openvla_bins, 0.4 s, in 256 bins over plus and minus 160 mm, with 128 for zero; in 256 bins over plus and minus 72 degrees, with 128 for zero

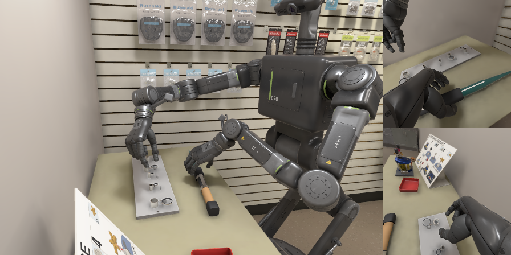R -128 105 757, 31 94 15, -40 27 -87, 22, tips 15 21 124, 15 72 125, 6 44 75, -10 40 66, -22 40 60. L 30 151 933, -8 76 65, 99 -4 17, 57, tips 15 -12 124, 21 -83 126, 4 -83 125, -12 -81 122, -27 -82 110. Base. Camera 1285, 2 -95 -31

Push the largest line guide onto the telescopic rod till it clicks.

128 128 128 128 128 128 57 128 128 128 128 128 128 128 128 128 128 128 128 128 128 128 127 148 133 128 128 128 116 128 127 128 128 131 128 128 132 128 128 131 128 128 129 128 128 128 128
